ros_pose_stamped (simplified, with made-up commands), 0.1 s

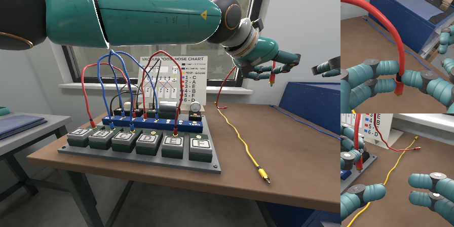R 506 -371 235, 81 31 -51, 38 -93 4, 25, tips 0 -22 130, 12 20 130, -12 21 130. L 546 -293 230, 33 -85 -41, -85 -45 26, 3, tips 0 13 130, 12 -6 131, -12 -8 130. Base. Head 0 23. Camera 201 0 251, 92 0 -39, 0 -100 0
right_pose: {position: {x: 0.5055, y: -0.3707, z: 0.2354}, orientation: {x: -0.850, y: -0.177, z: -0.490, w: 0.078}}
right_gripper: {position: 0.0255}
right_thumb: {thumb_x: 0.0000, thumb_y: -0.0219, thumb_z: 0.1297}
right_index: {index_x: 0.0115, index_y: 0.0204, index_z: 0.1304}
right_middle: {middle_x: -0.0115, middle_y: 0.0209, middle_z: 0.1302}
left_pose: {position: {x: 0.5457, y: -0.2926, z: 0.2301}, orientation: {x: 0.753, y: -0.373, z: 0.399, w: 0.367}}
left_gripper: {position: 0.0029}
left_thumb: {thumb_x: 0.0000, thumb_y: 0.0130, thumb_z: 0.1300}
left_index: {index_x: 0.0115, index_y: -0.0057, index_z: 0.1311}
left_middle: {middle_x: -0.0115, middle_y: -0.0083, middle_z: 0.1301}
base: {forward: 0.0000, left: 0.0000, turn_left: 0.000}
head: {pan: 0.000, tilt: 0.403}

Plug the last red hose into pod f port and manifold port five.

right_pose: {position: {x: 0.4720, y: -0.4001, z: 0.2022}, orientation: {x: -0.847, y: -0.170, z: -0.497, w: 0.085}}
right_gripper: {position: 0.0257}
right_thumb: {thumb_x: 0.0000, thumb_y: -0.0218, thumb_z: 0.1299}
right_index: {index_x: 0.0115, index_y: 0.0206, index_z: 0.1305}
right_middle: {middle_x: -0.0115, middle_y: 0.0206, middle_z: 0.1302}
left_pose: {position: {x: 0.5336, y: -0.2777, z: 0.2727}, orientation: {x: 0.745, y: -0.408, z: 0.360, w: 0.387}}
left_gripper: {position: 0.0000}
left_thumb: {thumb_x: 0.0000, thumb_y: 0.0022, thumb_z: 0.1231}
left_index: {index_x: 0.0115, index_y: 0.0041, index_z: 0.1253}
left_middle: {middle_x: -0.0115, middle_y: -0.0004, middle_z: 0.1252}
base: {forward: -0.0001, left: 0.0000, turn_left: 0.000}
